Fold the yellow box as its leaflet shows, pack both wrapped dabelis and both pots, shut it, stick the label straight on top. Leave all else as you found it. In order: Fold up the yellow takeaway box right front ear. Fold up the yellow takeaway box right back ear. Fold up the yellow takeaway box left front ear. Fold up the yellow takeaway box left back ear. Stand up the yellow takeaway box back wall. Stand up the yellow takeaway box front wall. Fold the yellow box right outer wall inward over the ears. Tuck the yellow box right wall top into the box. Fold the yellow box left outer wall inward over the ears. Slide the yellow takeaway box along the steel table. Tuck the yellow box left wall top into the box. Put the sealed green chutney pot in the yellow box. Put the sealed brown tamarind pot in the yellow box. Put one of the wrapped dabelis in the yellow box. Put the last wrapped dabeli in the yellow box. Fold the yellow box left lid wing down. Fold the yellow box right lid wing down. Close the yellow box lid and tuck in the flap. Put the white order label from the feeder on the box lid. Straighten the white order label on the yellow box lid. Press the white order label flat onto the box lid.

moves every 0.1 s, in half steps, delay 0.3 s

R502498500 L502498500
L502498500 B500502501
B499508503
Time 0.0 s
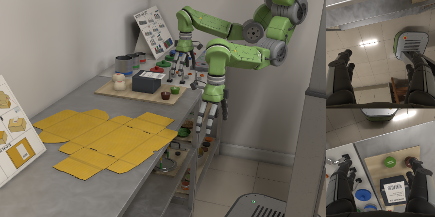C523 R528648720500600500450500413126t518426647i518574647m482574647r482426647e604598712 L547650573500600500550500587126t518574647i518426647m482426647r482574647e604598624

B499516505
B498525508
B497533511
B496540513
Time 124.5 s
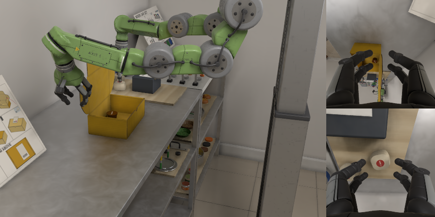C523 R451662723492600502477500403066t519459646i518541647m482541646r482459647e523588684 L428633579509590543402500520036t518526647i518474647m482474647r482526647e500588553

R502522498
hold
R502498498
hold
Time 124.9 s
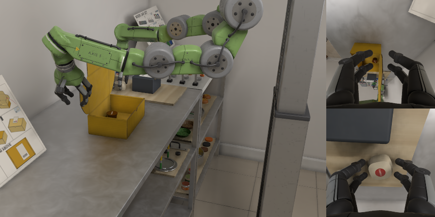C523 R451671723492600502477500403067t519458646i518541647m482541646r482458647e522590685 L429633579509590543402500520036t518526647i518474647m482474647r482526647e500588553

hold
hold
R502496500
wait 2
R504498499
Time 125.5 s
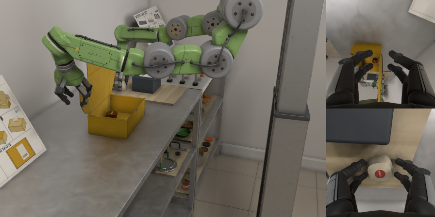C523 R451671723492600502477500403067t519458646i518542647m482541646r482458647e522590684 L429633579509590543402500520036t518526647i518474647m482474647r482526647e500588553

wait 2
R504498499t500505500i500495500m500495500r500505500
R504500499
Rt500505500i500495500m500495500r500505500
Rt500505500i500495500m500495500r500505500
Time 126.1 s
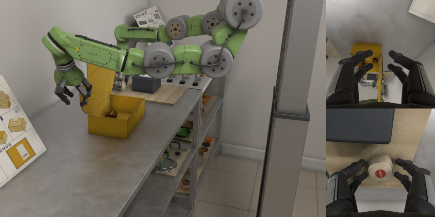C523 R451671724492600502477500403067t519458646i518542647m482541646r482458647e522590685 L429633579509590543402500520036t518526647i518474647m482474647r482526647e500588553

R502498498t500505500i500495500m500495500r500505500
Rt500505500i500495500m500495500r500505500
Rt500499500i500495500m500501500r500505500
Ri500501500m500501500r500505500
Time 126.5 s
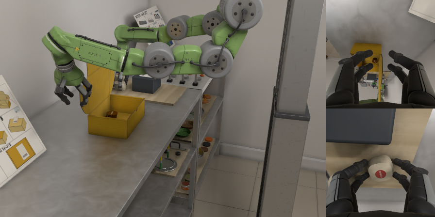C523 R451671724492600502477500403056t519464646i518536647m482536646r482464647e522590685 L429633579509590543402500520036t518526647i518474647m482474647r482526647e500588553

Rt500504499i500496499m500495499r500504499
Rt500508499i500490498m500489498r500509498
Rt500511498i500485497m500484497r500514496
R502496498i500485497
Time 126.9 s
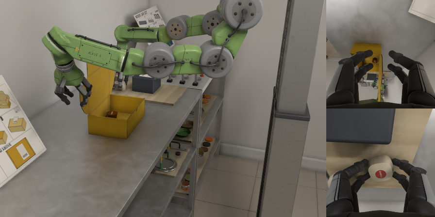C523 R451671724492600502477500403053t519465647i518533647m482536647r482468647e522590685 L429633579509590543402500520036t518526647i518474647m482474647r482526647e500588553

hold
R504490499
R504464499
R502432498
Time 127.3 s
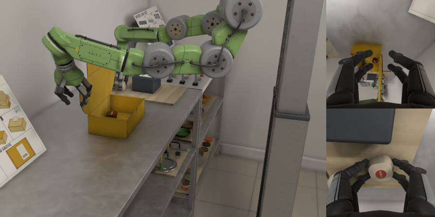C523 R451671724492600502477500403050t519467646i518532646m482534646r482469646e522590685 L429633579509590543402500520036t518526647i518474647m482474647r482526647e500588553

R503404496
R508396489
R523410463
R538436436
